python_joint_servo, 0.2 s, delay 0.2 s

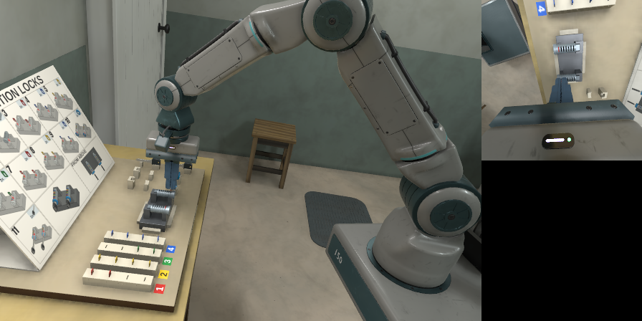R joints 18 38 -16 96 12 48 -117, 531 -267 921, 0 0 -100, 98 -21 0, 0. Torso joints 520. Base. Camera 572 464 1390, -23 -85 -47, -97 19 14
arm.servo_j([0.318, 0.657, -0.272, 1.669, 0.216, 0.845, -2.035])
arm.gripper.move(0.000)
torso.move(0.520)
base.move(0.000, 0.000, 0.000)

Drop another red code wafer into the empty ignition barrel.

arm.servo_j([0.321, 0.666, -0.269, 1.672, 0.218, 0.834, -2.036])
